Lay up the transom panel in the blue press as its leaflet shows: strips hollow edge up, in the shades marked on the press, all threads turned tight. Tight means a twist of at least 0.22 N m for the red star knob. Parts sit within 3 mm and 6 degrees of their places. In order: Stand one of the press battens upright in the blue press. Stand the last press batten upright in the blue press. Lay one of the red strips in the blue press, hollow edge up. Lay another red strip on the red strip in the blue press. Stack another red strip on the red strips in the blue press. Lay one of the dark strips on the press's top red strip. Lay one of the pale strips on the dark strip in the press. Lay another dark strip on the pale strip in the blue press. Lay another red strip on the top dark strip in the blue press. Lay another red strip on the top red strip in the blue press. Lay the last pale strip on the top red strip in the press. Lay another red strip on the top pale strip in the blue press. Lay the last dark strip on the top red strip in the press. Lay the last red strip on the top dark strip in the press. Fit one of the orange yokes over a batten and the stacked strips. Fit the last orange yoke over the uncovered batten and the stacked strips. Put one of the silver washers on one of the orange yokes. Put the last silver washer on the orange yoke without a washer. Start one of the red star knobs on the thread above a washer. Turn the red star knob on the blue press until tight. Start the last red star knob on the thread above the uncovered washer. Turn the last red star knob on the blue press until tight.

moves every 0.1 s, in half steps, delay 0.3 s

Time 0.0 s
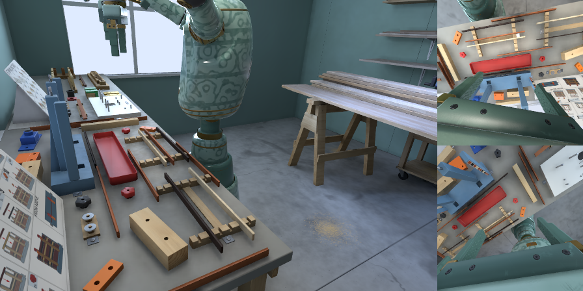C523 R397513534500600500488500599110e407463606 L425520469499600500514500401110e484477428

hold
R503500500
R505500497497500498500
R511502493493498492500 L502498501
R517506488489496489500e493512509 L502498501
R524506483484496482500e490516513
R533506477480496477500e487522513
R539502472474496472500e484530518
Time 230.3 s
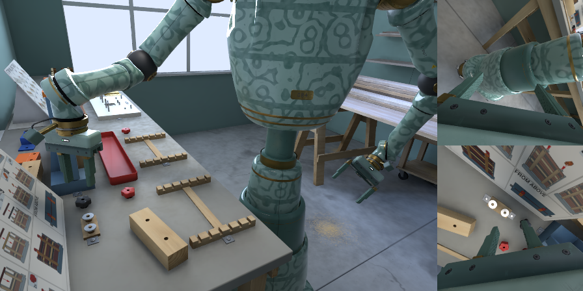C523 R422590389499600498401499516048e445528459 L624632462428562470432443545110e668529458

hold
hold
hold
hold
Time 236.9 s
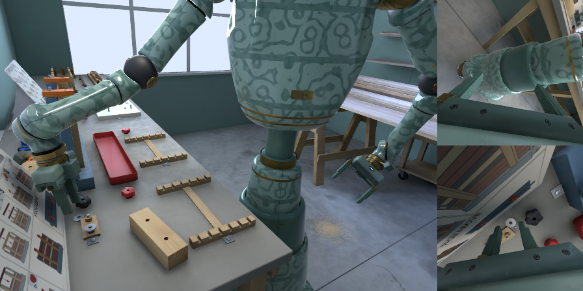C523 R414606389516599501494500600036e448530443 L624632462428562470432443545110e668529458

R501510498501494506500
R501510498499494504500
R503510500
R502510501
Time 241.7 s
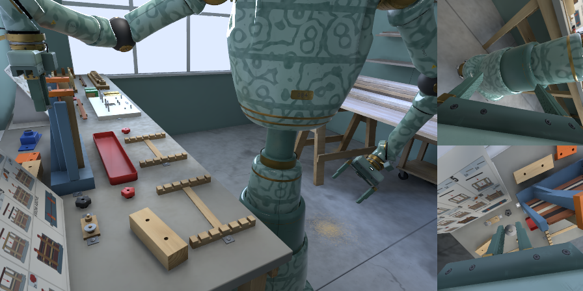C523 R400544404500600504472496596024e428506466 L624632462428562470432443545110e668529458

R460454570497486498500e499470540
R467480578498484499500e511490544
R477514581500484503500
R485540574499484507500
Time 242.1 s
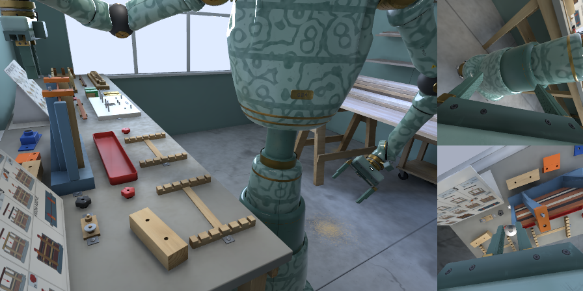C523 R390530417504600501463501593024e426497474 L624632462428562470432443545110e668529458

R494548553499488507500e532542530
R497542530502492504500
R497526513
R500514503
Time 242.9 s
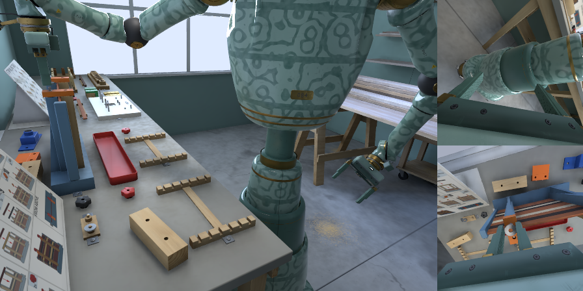C523 R385539435500600501451499587024e434505485 L624632462428562470432443545110e668529458

hold
R500500500
hold
R499502502
R499504502
R499504502498500499500
R499506502
R500508500
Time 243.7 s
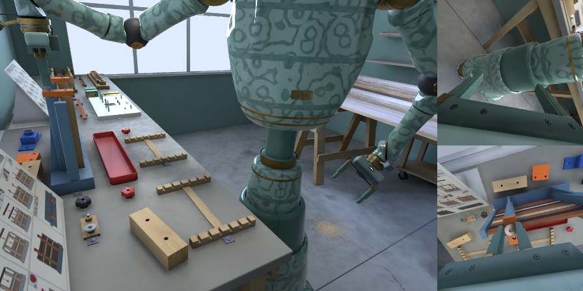C523 R385539435500600500451499587024e434505485 L624632462428562470432443546110e668529458

R500510500
R500510500
R500510500
R500508500
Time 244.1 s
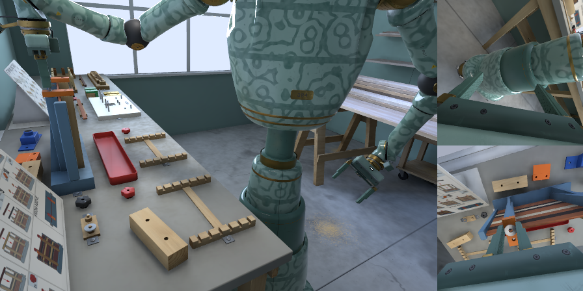C523 R385541435500600500451500587024e434506484 L624632462428562470432443546110e668529458

R502506501
hold
hold
R500500500
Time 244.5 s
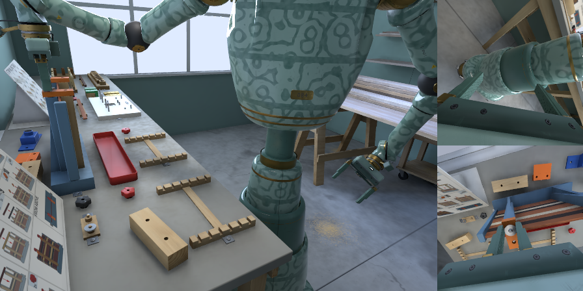C523 R385543435500600500451500587024e435508484 L624632462428562470432443546110e668529458

hold
hold
R500498500500500500513
hold
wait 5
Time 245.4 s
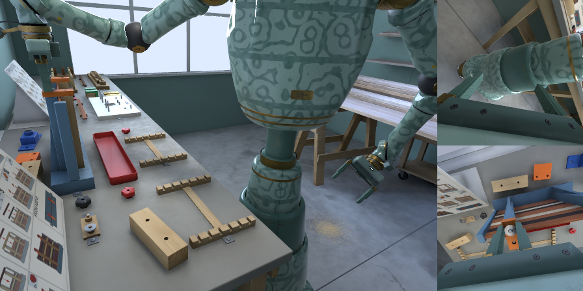C523 R385543435500600500451500587024e435508484 L624632462428562470432443546110e668529458

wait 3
R500496500
R500488500
R501470498
R505458494500500500510
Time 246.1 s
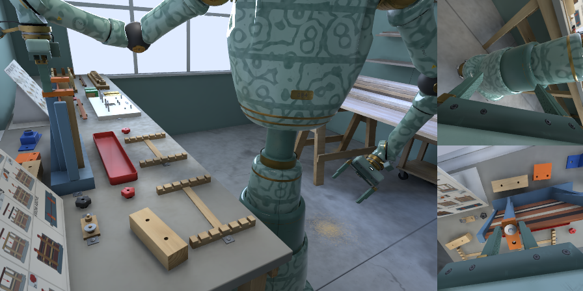C523 R385543435500600500451500587037e435508484 L624632462428562470432443546110e668529458

R516460480
R530472462
R547488440e487486490
R561502426e488494480
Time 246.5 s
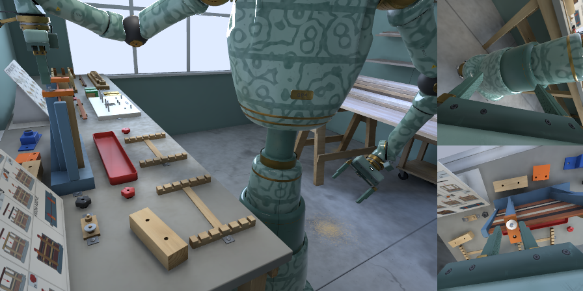C523 R386537434500600500451500587047e433504485 L624632462428562470432443546110e668529458

R566510419e485494473
R563516420e485494468
R559532424
R553548432
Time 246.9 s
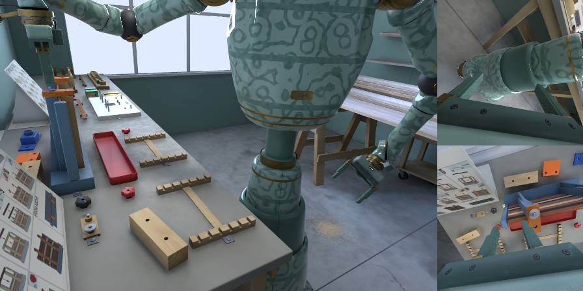C523 R396535422500600500451500587047e431500484 L624632462428562470432443546110e668529458

R548566441
R545576446
R541584448e508540463
R536586447e514544460
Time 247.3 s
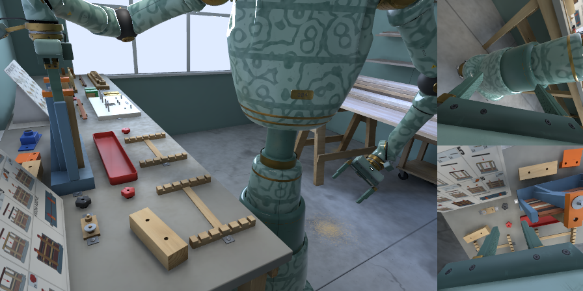C523 R409543407500600501451499587047e428500476 L624632462428562470432443545110e668529458

R535588449e518548458
R531588451e522550456
R531592451e529554454
R529590449e535556452
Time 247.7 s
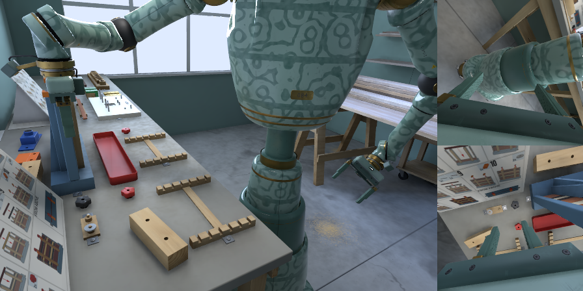C523 R417561396500600501451499587047e429506468 L624632462428562470432443546110e668529458

R529590449e542558449
R530592452e546556447
R529586454
R525574461
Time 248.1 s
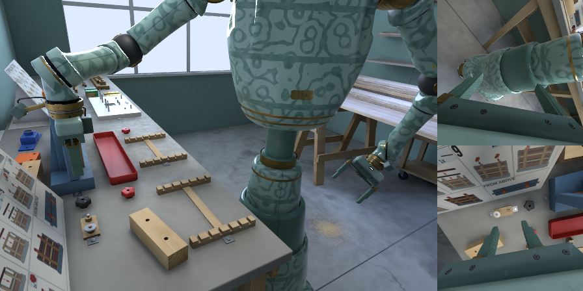C523 R423580386500600501451500587047e434517458 L624632462428562470432443546110e668529458

R518550474
R510528485
R503510492
hold
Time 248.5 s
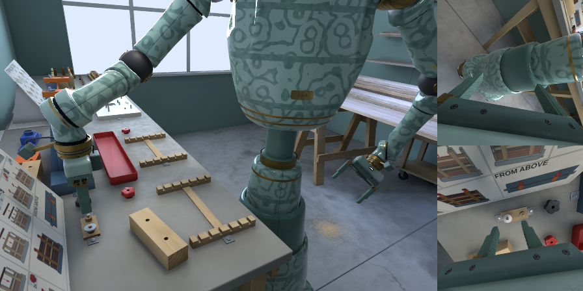C523 R429597377501600500451500587047e443526447 L624632462428562470432443545110e668529458

R500500500
hold
hold
R500502500500500500493
R500508500
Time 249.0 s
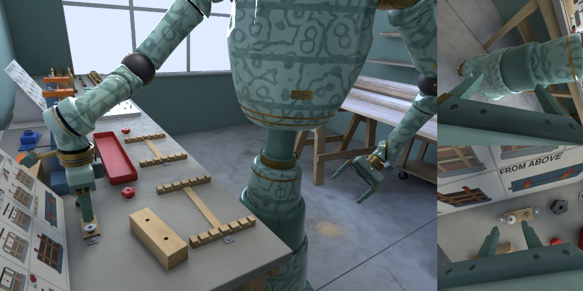C523 R430599376500600500451500587047e445528445 L624632462428562470432443545110e668529458

R499514502500498500500
R499520502502496501500
R499528502
R500530500
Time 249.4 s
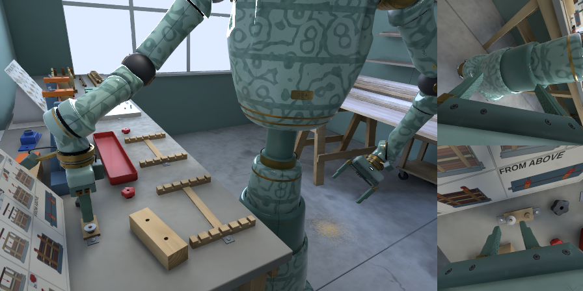C523 R429600376500600500451500587040e446528445 L624632462428562470432443545110e668529458

R500530500
R502530501
R502524501
R500514500
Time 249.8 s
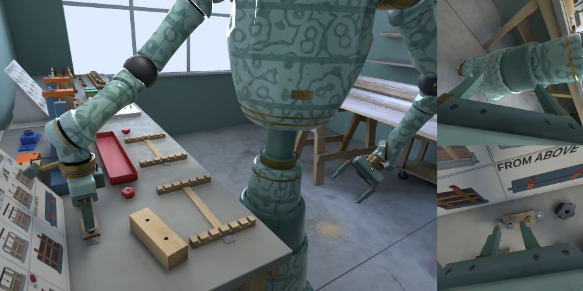C523 R429606376500600501449499586040e447529443 L624632462428562470432443545110e668529458

hold
hold
hold
R500500500499500502460
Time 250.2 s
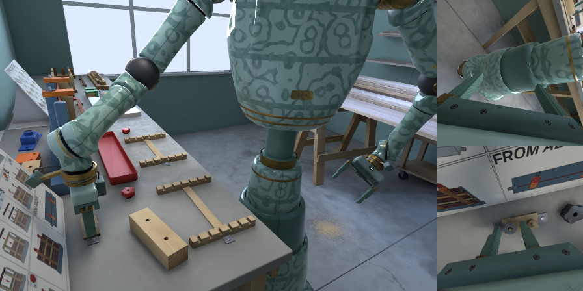C523 R429610376500600501449499586040e449530441 L624632462428562470432443545110e668529458

hold
hold
hold
hold
hold
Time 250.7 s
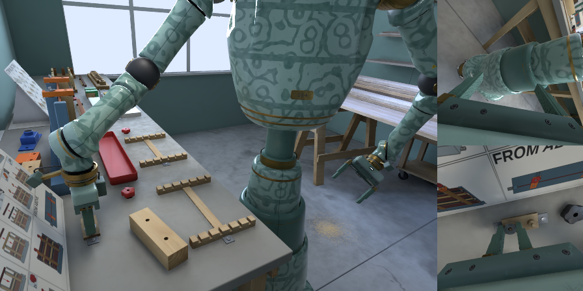C523 R429610376499600500449499586025e449531441 L624632462428562470432443545110e668529458

R500494500
R502486501
R505470504
R512454507
R528444517
R546440529
R560444534
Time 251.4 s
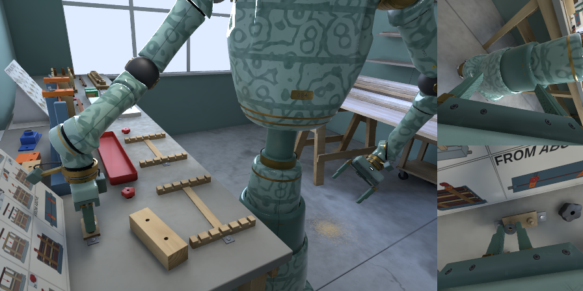C523 R430607376499600500449500586025e448530443 L624632462428562470432443545110e668529458

R558450533
R543466523
R523482513
R511494506
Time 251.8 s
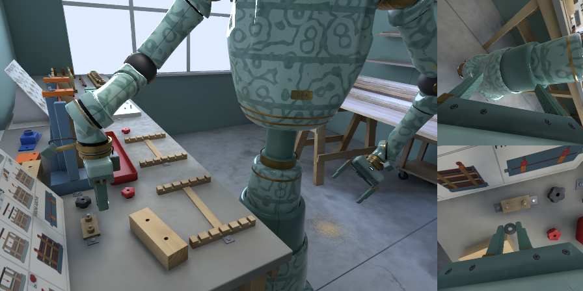C523 R438595381498600499449500586025e445528453 L624632462428562470432443546110e668529458

hold
hold
hold
B500500497
